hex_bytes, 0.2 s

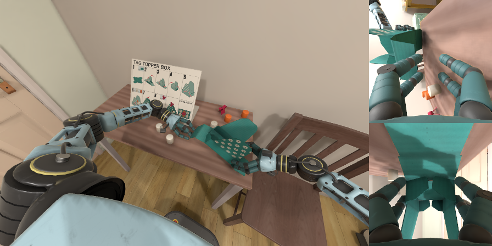R 236 494 254, -76 47 45, -51 0 -86, 79, tips 18 -48 131, 19 48 131, -19 48 131, -19 -49 131. L 27 501 378, 81 35 -47, -30 94 19, 27, tips 19 22 131, 19 -21 130, -19 -21 131, -19 22 131. Base. Head 27 48. Camera 568, 0 74 67, 100 0 0

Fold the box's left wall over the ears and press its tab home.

84E8008357F688880E48D8008008008008008008007F38008008008008007F98497118037FFBFC800800800800800800800800800800800800800800800800800
